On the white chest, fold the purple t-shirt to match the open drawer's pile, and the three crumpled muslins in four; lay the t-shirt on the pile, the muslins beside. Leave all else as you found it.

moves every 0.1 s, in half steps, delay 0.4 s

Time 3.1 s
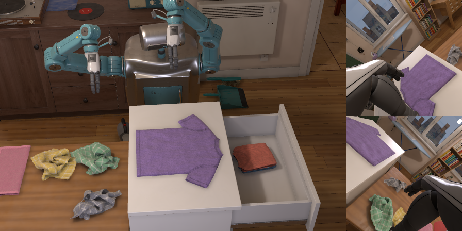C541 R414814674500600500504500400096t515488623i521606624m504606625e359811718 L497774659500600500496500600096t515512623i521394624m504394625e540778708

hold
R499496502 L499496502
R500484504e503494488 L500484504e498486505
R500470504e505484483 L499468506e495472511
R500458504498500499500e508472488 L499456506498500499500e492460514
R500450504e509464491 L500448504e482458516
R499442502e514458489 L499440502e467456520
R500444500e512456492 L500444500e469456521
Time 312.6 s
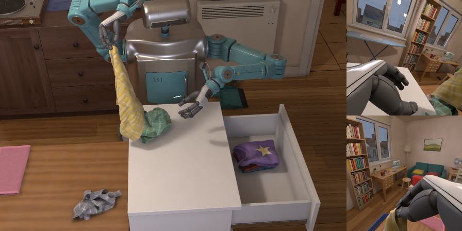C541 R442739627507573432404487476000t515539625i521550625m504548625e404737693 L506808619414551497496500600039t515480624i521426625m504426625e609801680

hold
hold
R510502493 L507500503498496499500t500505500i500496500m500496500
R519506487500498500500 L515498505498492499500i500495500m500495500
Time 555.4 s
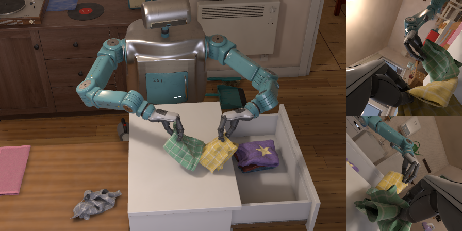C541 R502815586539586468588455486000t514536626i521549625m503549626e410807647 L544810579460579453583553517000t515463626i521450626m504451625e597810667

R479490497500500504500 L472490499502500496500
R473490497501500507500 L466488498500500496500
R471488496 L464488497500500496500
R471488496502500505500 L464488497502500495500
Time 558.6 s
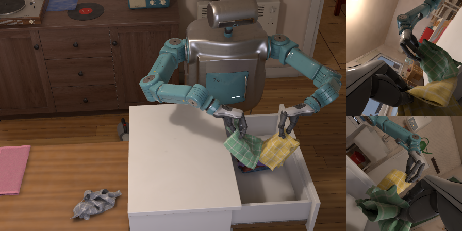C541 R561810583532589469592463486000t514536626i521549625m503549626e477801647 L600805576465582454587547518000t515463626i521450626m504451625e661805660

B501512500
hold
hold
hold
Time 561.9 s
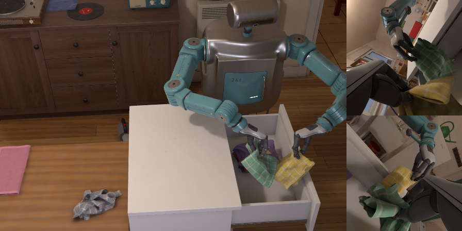C541 R581837582512595472598484485000t514536626i521549625m503549626e502807646 L617833575474586456591537518000t515463626i521450626m504451625e682815661

R503540497502500516500 L493544501503500488500
R503530499501500512500 L493530501
R502516501 L497516501502500496500
hold
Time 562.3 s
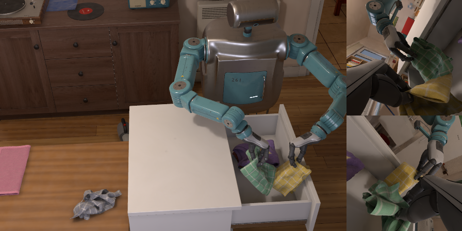C541 R581847582499597474599496485000t514536626i521549625m503549626e507808644 L616843575480589458594530519000t515463626i521450626m504451625e680818660

hold
hold
hold
hold
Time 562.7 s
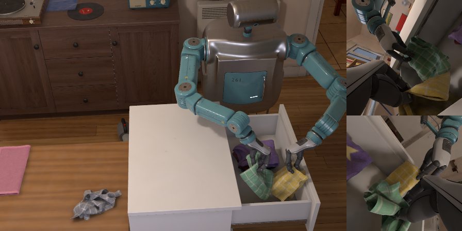C541 R581855581490596476599507485000t514536626i521549625m503549626e512809644 L614852575487590459595523519000t515463626i521450626m504451625e678819659

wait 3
R500508500499500502500 L498500499
R501518498
R500528500500500504500 L496502500
R500532500502500505500 L494502499
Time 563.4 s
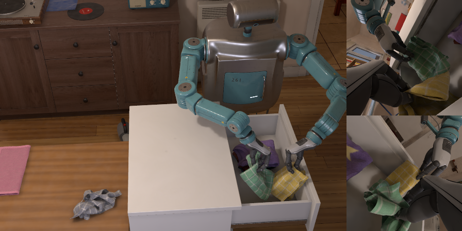C541 R581855581490596475599507485000t514536626i521549625m503549626e511810644 L614852575487591460596522519000t515463626i521450626m504451625e678819659

R500534500502500505500 L491504500
R500532500500500504500 L489504500
R500528500500500504500 L489506500
R500526500499500506500 L489506500
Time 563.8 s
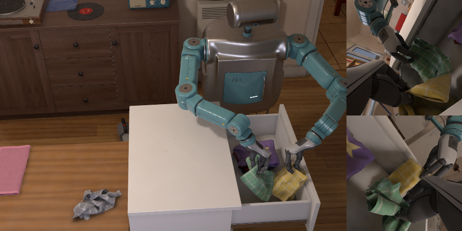C541 R581859581488596475598509485000t514536626i521549625m503549626e512811644 L614852575487591460596522519000t515463626i521450626m504451625e678819659

R497524501502500510500e514496498 L487508499499500502500
R493520501502500514500 L485508500
R485516500502500516500 L485510500498500504500
R476514500503500519500 L482512501
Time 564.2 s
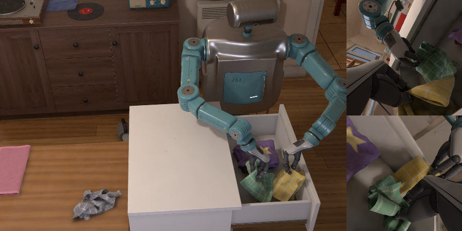C541 R581865581484596476598512485000t514536626i521549625m503549626e514814644 L612853575487591460596522519000t515463626i521450626m504451625e677820658

R472514503504500521500 L482514501498500504500
R471516502504500521500 L483514499e493504497
R473516501504500521500 L485516500499500502500e493502497
R475516502503500523500 L486516498
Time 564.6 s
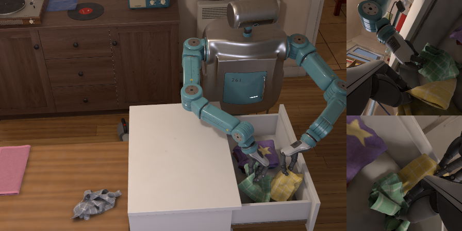C541 R579869581476594477597521485000t514536626i521549625m503549626e517813643 L609855575486590459595524519000t515463626i521450626m504451625e675821658

R477516503503500523500 L487518499
R477518503503500523500 L489520500
R482514501503500519500 L491518500
R487510501502500514500 L493512501
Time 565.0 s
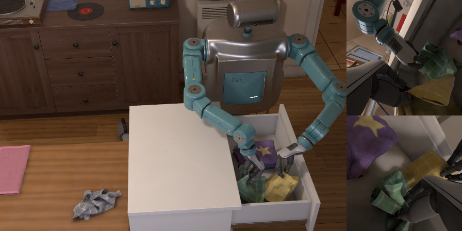C541 R572873582460590480592537486000t514536626i521549625m503549626e520812643 L605858575484590458595526519000t515463626i521450626m504451625e674823658

L497506501
R497502501 L500502500
hold
hold
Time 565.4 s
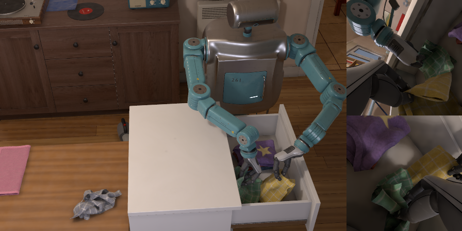C541 R567876582449584481586550487000t514536626i521549625m503549626e524812643 L603862575484589458595526519000t515463626i521450626m504451625e672824657

hold
R498504499500500504500 L501500498
R496508500500500509500 L502502496
R494514499503500512500 L503504497
R491518500502500514500 L503504497501500498500
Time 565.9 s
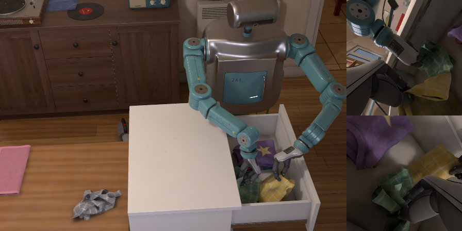C541 R566876582446582482584553487000t514536626i521549625m503549626e526812643 L603863575484589458595526519000t515463626i521450626m504451625e671825657

R491520500501500518500 L504504495
R491518500501500518500 L504504495501500498500
R494514499502500514500 L503504497
R494510499502500510500 L503502499
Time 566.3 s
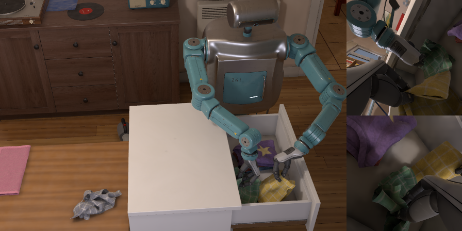C541 R565878582441579483580558488000t514536626i521549625m503549626e529813644 L603863574484590458595526519000t515463626i521450626m504451625e671825657

hold
hold
hold
L501500498
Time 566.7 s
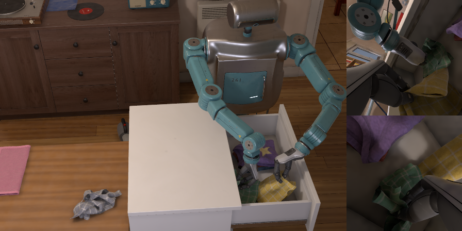C541 R563881582432572484574567489000t514536626i521549625m503549626e536815645 L604864574485590459595525519000t515463626i521450626m504451625e670825657

Rt502511497i499495498m501497498
Rt502501498i500505500m501507499
Rt501491499i500516502m501517500
Rt501487499i500522501m501522501
Rt501487499i500520499m500514499
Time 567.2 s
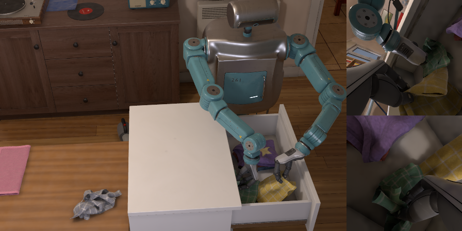C541 R563882582431571484573568489000t514536626i521549625m503549626e538815646 L604864573485590459595525519000t515463626i521450626m504451625e670825657

Rt500493500i500511498m500507499
Ri500504498
Rm500501500
hold
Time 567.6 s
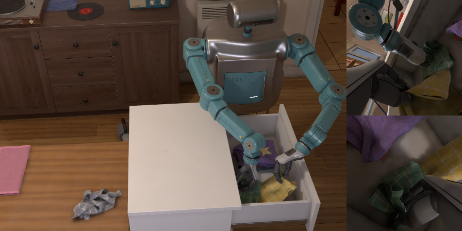C541 R563882582431571484573568489017t515530625i521560628m504564626e538815646 L604864573485590459595525519000t515463626i521450626m504451625e670825657

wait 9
R502490501501500498500
R504480502500500496500
R505466502498500490500
R508456506498500486500
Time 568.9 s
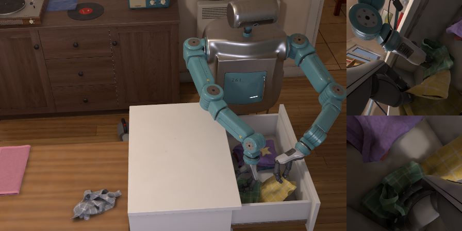C541 R563882582431571484573568489032t515523625i521570625m504571625e538815646 L604864573485590459595525519000t515463626i521450626m504451625e670825657

R508452506498500484500
R509452509497500481500
R511452509497500481500
R509452510498502479500
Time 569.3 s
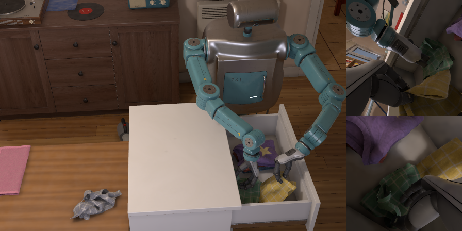C541 R564877583435574483576564488033t515523625i521570625m504571625e534813644 L604864573485590459595525519000t515463626i521450626m504451625e670825657

R507452510498502479500
R504452511498502479500
R503452512499504482500
R501452512501506483500
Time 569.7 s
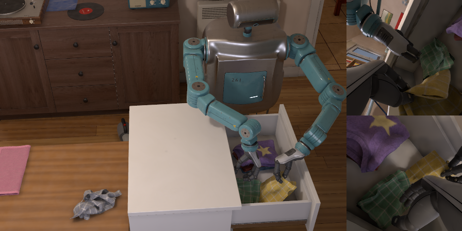C541 R566867585445582482584553487033t515523625i521570625m504571625e523808643 L604864573485590459595525519000t515463626i521450626m504451625e670825657

R501452513501508483500
R501452513501508483500
R499454513501506483500
R498454514501508483500
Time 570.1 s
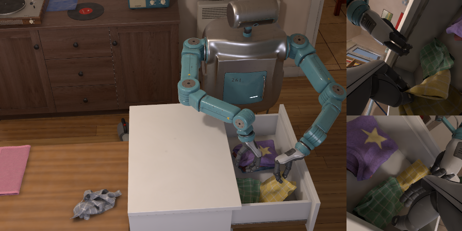C541 R568857587457588482590541484033t515523625i521570625m504571625e514805643 L604864573485590459595525519000t515463626i521450626m504451625e670825657

R496458514502512486500
R493458515504514491500
R489460515504516495500
R484462517503516497500
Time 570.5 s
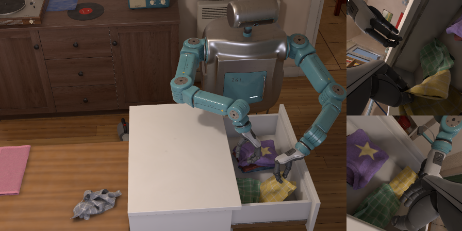C541 R568848589466593484593531481033t515523625i521570625m504571625e507802644 L604864573485590459595525519000t515463626i521450626m504451625e670825657

R476462515502518496500
R471462516502518495500
R469464517504516495500
R466466518504516495500
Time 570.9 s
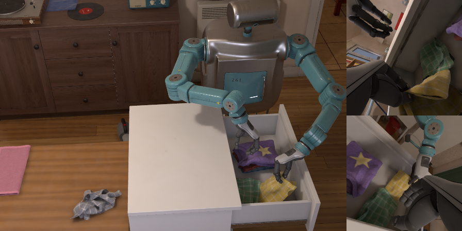C541 R567838593472595489593524471033t515523625i521570625m504571625e502800645 L604864573485590459595525519000t515463626i521450626m504451625e670825657

R469472515503514497500
R477480512503510499500
R489490506
hold
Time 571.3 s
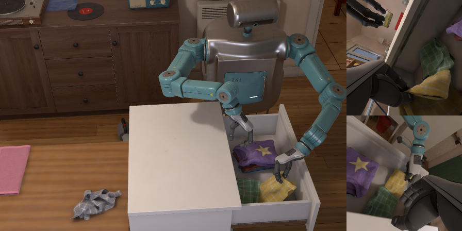C541 R561831597474596494589522460033t515523625i521570625m504571625e496797647 L604864573485590459595525519000t515463626i521450626m504451625e670825657

R500500500500500500500
hold
hold
L496496500
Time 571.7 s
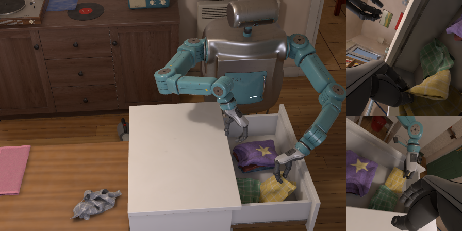C541 R557827599475597497587521455033t515523625i521570625m504571625e491795649 L604864573485590459595525519000t515463626i521450626m504451625e670825657

L492490499499500497500
L485484495
L480480496497502497500
L480480496
L478480495497500497500
L477482492497500497500
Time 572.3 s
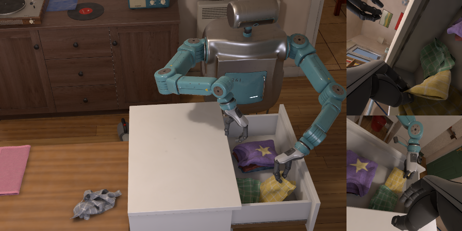C541 R557827599475597497587521455033t515523625i521570625m504571625e491795649 L603863573486590459595524519000t515463626i521450626m504451625e670824656

L477484492497500497500
L476486494498500495500
L475488493496500494500
L473490492496500494500
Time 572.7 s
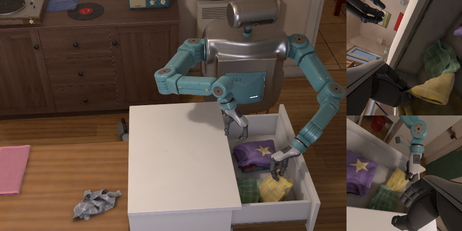C541 R557827599475597497587521455033t515523625i521570625m504571625e491795649 L599859572487589457596522518000t515463626i521450626m504451625e667822655

L474490490496500494500
L474490490496502494500
L474492490496502494500
L476494494495500496500
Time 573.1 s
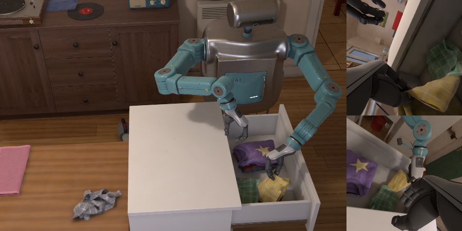C541 R557827599475597497587521455033t515523625i521570625m504571625e491795649 L594856571490589455597519517000t515463626i521450626m504451625e663819652

L483496495497500497500
hold
hold
hold
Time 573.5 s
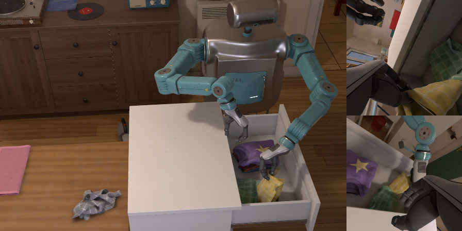C541 R557827599475597497587521455033t515523625i521570625m504571625e491795649 L589854569493588453597516516000t515463626i521450626m504451625e657817650

hold
hold
hold
hold
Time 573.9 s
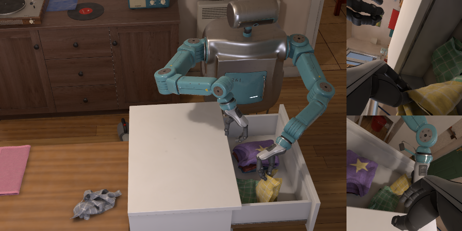C541 R557827599475597497587521455033t515523625i521570625m504571625e491795649 L587853568495588452598514516000t515463626i521450626m504451625e654816650

hold
hold
hold
hold
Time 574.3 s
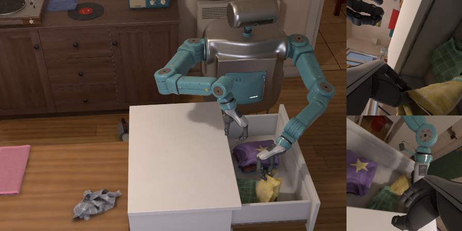C541 R557827599475597497587521455033t515523625i521570625m504571625e491795649 L587853568495588452598514516000t515463626i521450626m504451625e655816650

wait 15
L494500499497502501500
L488502497497506503500
L482504496496512505500
L478504495498516505500
L476502494495516506500
L476502496495516506500
L476504494495518506500
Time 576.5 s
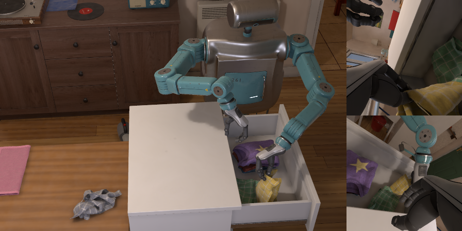C541 R557827599475597497587521455033t515523625i521570625m504571625e491795649 L586853568494587451598515515000t515463626i521450626m504451625e654817650

L476504494495516506500
L480502496495512506500
L486502496496510505500
R500500500
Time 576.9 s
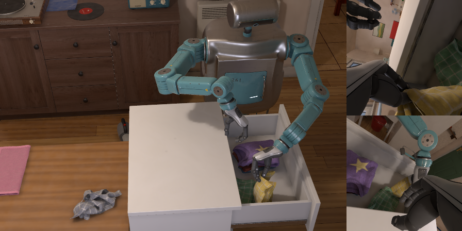C541 R557827599475597497587521455033t515523625i521570625m504571625e491795649 L581854567485585450598519504000t515463626i521450626m504451625e648819650

L496500500
hold
hold
hold
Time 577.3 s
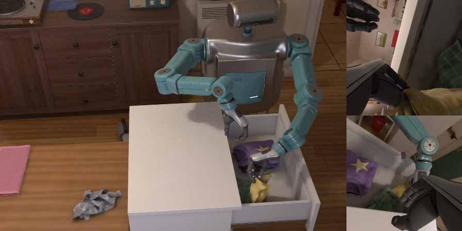C541 R557827599475597497587521455033t515523625i521570625m504571625e491795649 L576855566476583449597524492000t515463626i521450626m504451625e640819649

hold
hold
hold
hold
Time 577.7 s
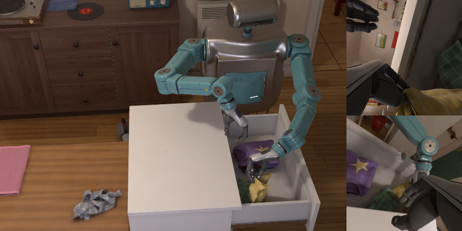C541 R557827599475597497587521455033t515523625i521570625m504571625e491795649 L575855565475582449597524491000t515463626i521450626m504451625e640819649

hold
L504506500
L509512500502500501500
L514518502
L516522503503498499500
L521522503503496499500
L523518502503496499500
L527516503503496499500
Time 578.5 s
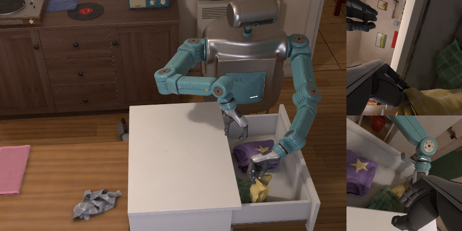C541 R557827599475597497587521455033t515523625i521570625m504571625e491795649 L577856565474582449597524491000t515463626i521450626m504451625e640820649

L528514506503496497500e530504500
L529514504503496497500
L529512504503496499500
L528514506503496497500
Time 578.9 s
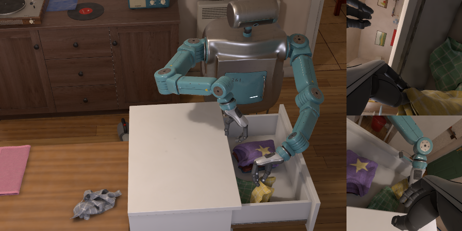C541 R557827599475597497587521455033t515523625i521570625m504571625e491795649 L581861566476583450597524494000t515463626i521450626m504451625e643822650

L529512504504496495500
L526514505505496494500
L526514505503494493500
L526514505503494493500
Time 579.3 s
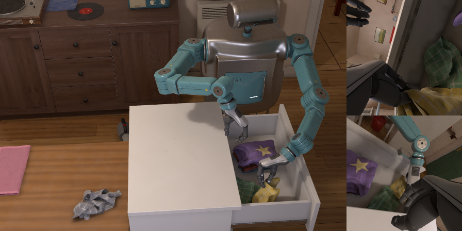C541 R556827599475597497587521455033t515523625i521570625m504571625e491795649 L587864567479585452597523497000t515463626i521450626m504451625e650824651

L527514503503494493500
L526516505504494491500
L526516505504494486500
L524516504505496485500
